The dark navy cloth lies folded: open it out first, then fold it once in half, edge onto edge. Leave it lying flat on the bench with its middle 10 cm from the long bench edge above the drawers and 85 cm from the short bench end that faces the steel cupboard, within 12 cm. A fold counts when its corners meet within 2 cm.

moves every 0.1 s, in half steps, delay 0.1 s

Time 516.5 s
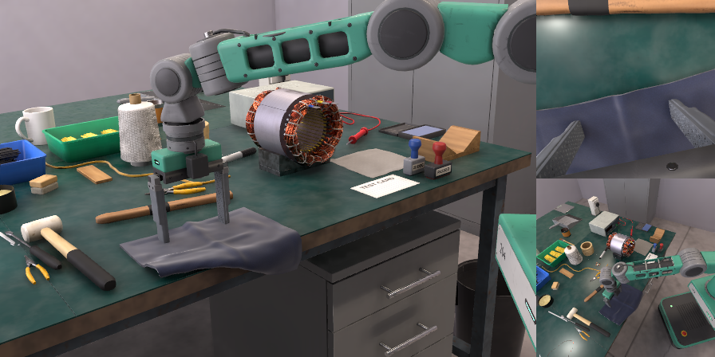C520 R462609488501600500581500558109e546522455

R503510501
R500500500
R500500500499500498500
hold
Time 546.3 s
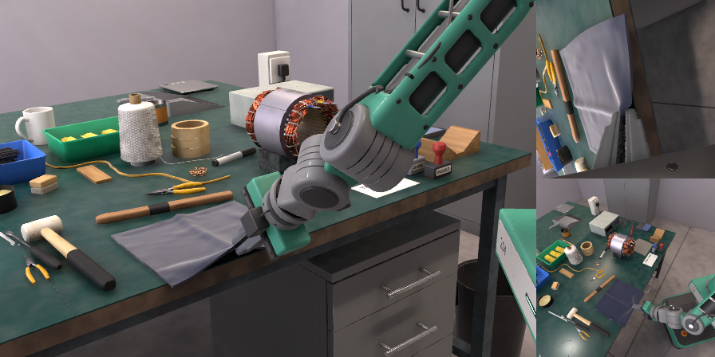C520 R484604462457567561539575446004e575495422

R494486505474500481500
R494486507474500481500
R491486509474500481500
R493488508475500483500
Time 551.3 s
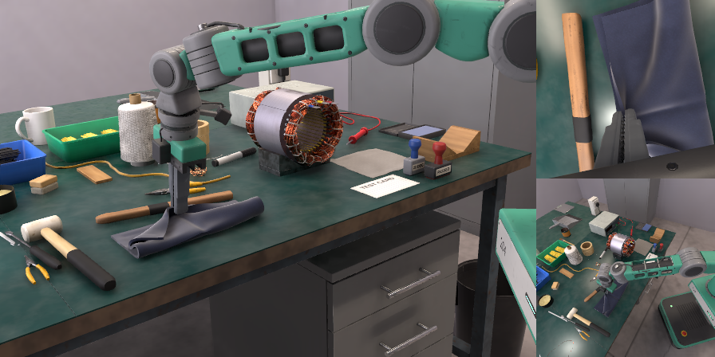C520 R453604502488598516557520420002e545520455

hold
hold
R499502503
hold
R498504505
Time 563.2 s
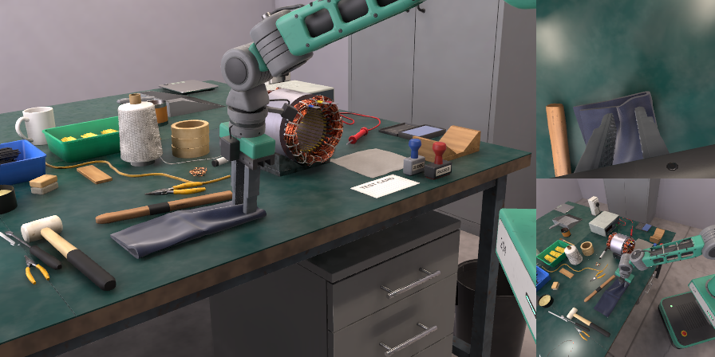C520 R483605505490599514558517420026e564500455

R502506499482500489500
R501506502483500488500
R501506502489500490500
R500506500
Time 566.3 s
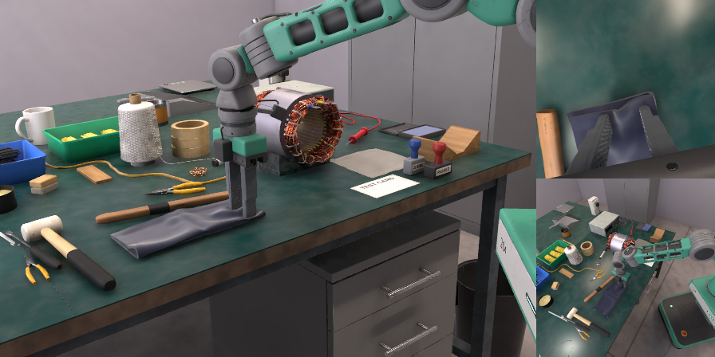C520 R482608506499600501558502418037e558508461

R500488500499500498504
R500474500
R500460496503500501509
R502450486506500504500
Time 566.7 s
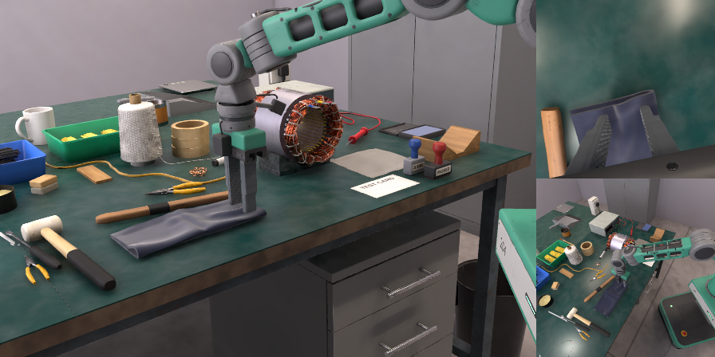C520 R482604506499600501558501418043e559507461

R503446479510500507509
R503446474510500508500
R500454471510500507509
R501458464510500507500
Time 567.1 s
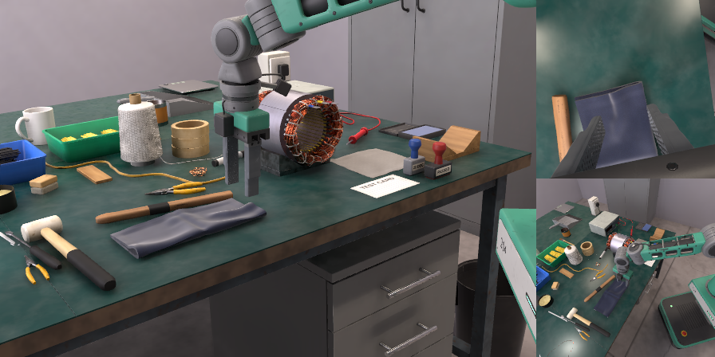C520 R483594502494600508558510419060e564499455

R503456454510500507509
R505456449512500508500
R506460446512500508509
R504464447512500508500
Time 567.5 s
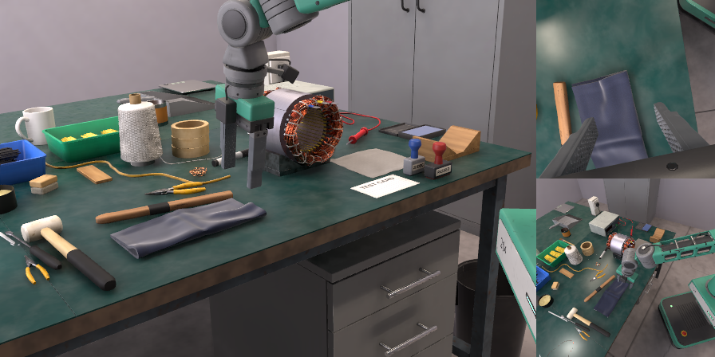C520 R483585493489598516557519420077e571491447

R502462448510500508507
R501468449510500507500
R501470449512500508506
R502472448512500508500
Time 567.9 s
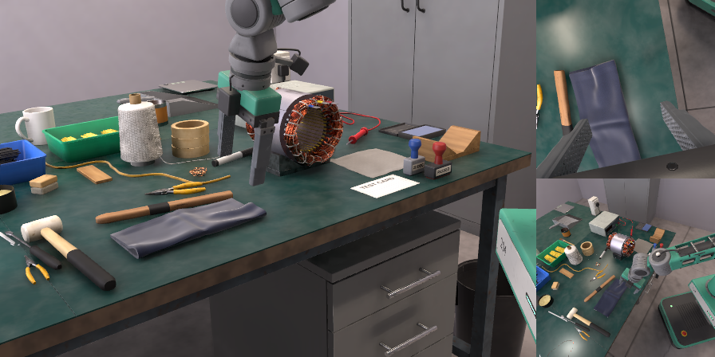C520 R484578482483596523555529422093e578485439

R507472448512500508506
R509474447512500508500
R512478444513500509505
R513478443513500509500
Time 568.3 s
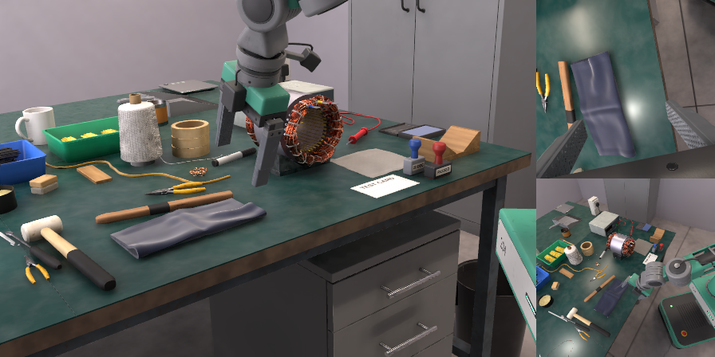C520 R485572471477592532553540425105e586482433

R514478445512500508503
R512480450512500508500
R510486456510500507500
R507490468507500506500
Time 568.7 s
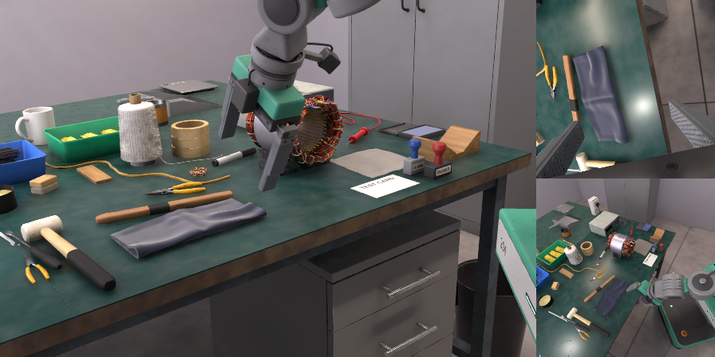C520 R488568460471587540550550429109e592480429

R505494478
R501496488503500501500
hold
hold
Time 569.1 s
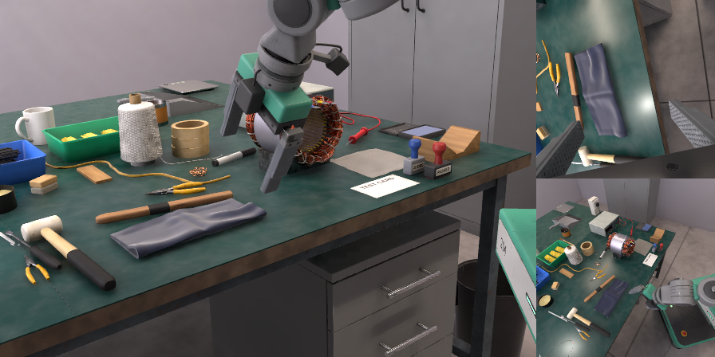C520 R489567456469585543549553431109e595480428

hold
hold
hold
hold
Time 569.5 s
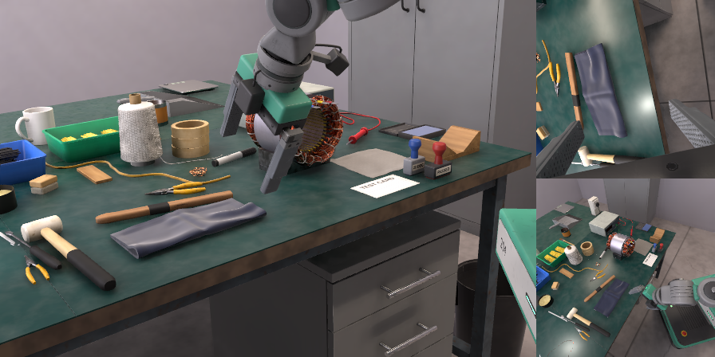C520 R489567456469585543549553431109e594480428

hold
hold
hold
hold
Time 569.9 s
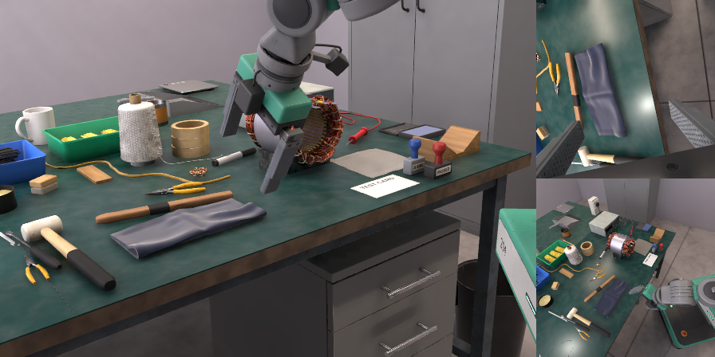C520 R489567456469585543549553431109e594480428

done
